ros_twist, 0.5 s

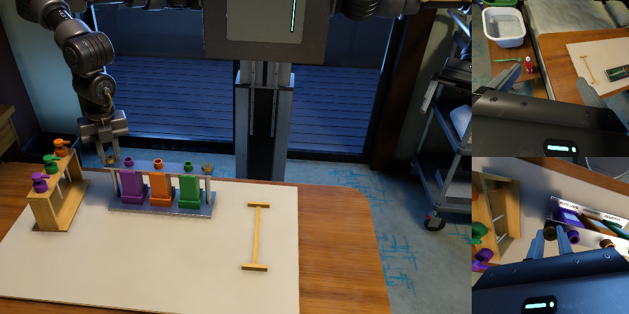R 482 -364 158, 0 -1 -100, -48 88 -1, 24. L 480 429 346, 69 -34 -64, -42 -91 3, 110. Base. Camera 1289 56 820, -79 -9 -61, -12 99 1

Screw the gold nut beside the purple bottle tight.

right_twist: {linear: {x: 0.000, y: 0.000, z: -0.001}, angular: {x: 0.01, y: 0.00, z: -1.24}}
right_gripper: {position: 0.034}
left_twist: {linear: {x: 0.000, y: 0.000, z: 0.000}, angular: {x: 0.00, y: 0.00, z: 0.00}}
left_gripper: {position: 0.110}
cmd_vel: {linear: {x: 0.000, y: 0.000}, angular: {z: 0.000}}
